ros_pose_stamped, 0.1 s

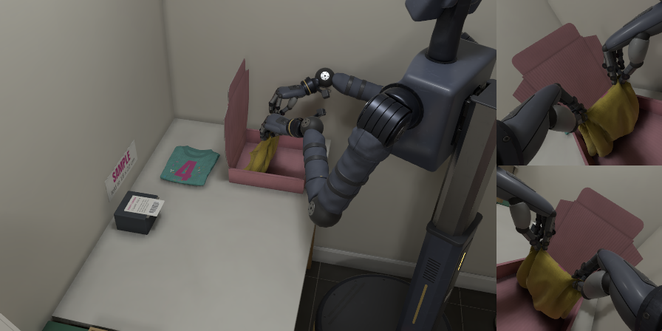R 610 -55 191, 23 41 -88, 57 68 46, 0, tips 14 39 124, 22 52 126, 3 55 126, -13 47 122, -28 49 109. L 551 57 191, 46 -6 -88, -88 -8 -46, 0, tips 19 -41 124, 23 -54 127, 7 -50 125, -13 -47 122, -28 -49 109. Base. Camera -366 1229 1264, 51 -58 -63, -75 -66 0
right_pose: {position: {x: 0.6097, y: -0.0552, z: 0.1913}, orientation: {x: 0.324, y: 0.914, z: 0.240, w: 0.039}}
right_gripper: {position: 0.0000}
right_thumb: {thumb_x: 0.0137, thumb_y: 0.0389, thumb_z: 0.1239}
right_index: {index_x: 0.0223, index_y: 0.0523, index_z: 0.1263}
right_middle: {middle_x: 0.0026, middle_y: 0.0552, middle_z: 0.1265}
right_ring: {ring_x: -0.0129, ring_y: 0.0474, ring_z: 0.1217}
right_little: {little_x: -0.0280, little_y: 0.0485, little_z: 0.1094}
left_pose: {position: {x: 0.5515, y: 0.0565, z: 0.1914}, orientation: {x: -0.708, y: 0.664, z: -0.195, w: 0.142}}
left_gripper: {position: 0.0000}
left_thumb: {thumb_x: 0.0187, thumb_y: -0.0411, thumb_z: 0.1238}
left_index: {index_x: 0.0225, index_y: -0.0543, index_z: 0.1268}
left_middle: {middle_x: 0.0065, middle_y: -0.0500, middle_z: 0.1250}
left_ring: {ring_x: -0.0128, ring_y: -0.0469, ring_z: 0.1220}
left_little: {little_x: -0.0279, little_y: -0.0492, little_z: 0.1091}
base: {forward: 0.0000, left: 0.0000, turn_left: 0.000}

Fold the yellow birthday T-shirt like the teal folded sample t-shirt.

right_pose: {position: {x: 0.5913, y: -0.0646, z: 0.1821}, orientation: {x: 0.323, y: 0.915, z: 0.238, w: 0.037}}
right_thumb: {thumb_x: 0.0212, thumb_y: 0.0792, thumb_z: 0.1011}
right_index: {index_x: 0.0182, index_y: 0.0267, index_z: 0.1131}
right_middle: {middle_x: 0.0050, middle_y: 0.0416, middle_z: 0.1185}
right_ring: {ring_x: -0.0128, ring_y: 0.0470, ring_z: 0.1215}
right_little: {little_x: -0.0279, little_y: 0.0485, little_z: 0.1094}
left_pose: {position: {x: 0.5332, y: 0.0471, z: 0.1823}, orientation: {x: -0.708, y: 0.664, z: -0.194, w: 0.142}}
left_thumb: {thumb_x: 0.0214, thumb_y: -0.0787, thumb_z: 0.1011}
left_index: {index_x: 0.0180, index_y: -0.0263, index_z: 0.1132}
left_middle: {middle_x: 0.0047, middle_y: -0.0400, middle_z: 0.1192}
left_ring: {ring_x: -0.0128, ring_y: -0.0468, ring_z: 0.1219}
left_little: {little_x: -0.0278, little_y: -0.0492, little_z: 0.1091}
